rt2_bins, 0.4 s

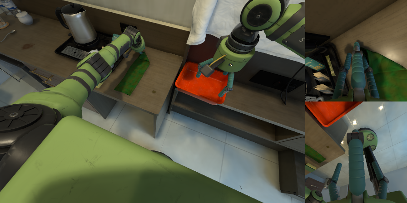R 449 -61 233, 0 0 -100, 0 -100 0, 102. L 720 374 30, 56 14 -82, 4 -99 -14, 31. Camera 109 26 587, 45 19 -87, 40 -92 0

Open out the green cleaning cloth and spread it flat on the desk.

0 128 128 128 128 128 128 0 141 128 129 134 103 128 175
